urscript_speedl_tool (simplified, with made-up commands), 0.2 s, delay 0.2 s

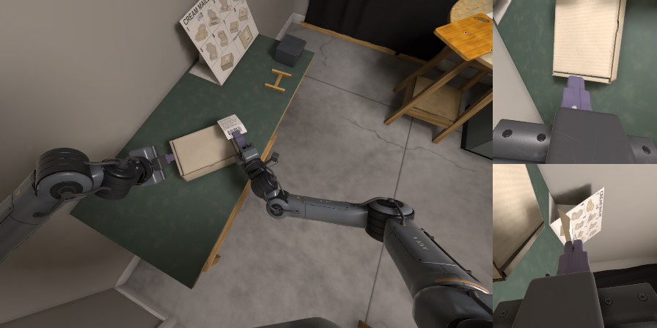R -35 626 364, -44 4 90, -1 -100 3, 0. L -241 565 248, 16 80 58, 24 54 -81, 0. Base. Head -8 68. Camera 766, 0 93 37, 100 0 0

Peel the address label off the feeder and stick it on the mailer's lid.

right: speedl(in_tool([0.147, 0.069, -0.006, 0.00, -0.02, 0.00]), a=5)
right: rq_move(255)
left: speedl(in_tool([0.000, 0.000, 0.000, 0.00, 0.00, 0.00]), a=5)
left: rq_move(255)
set_base([0.000, 0.000, 0.00])
set_head([0.00, 0.00])
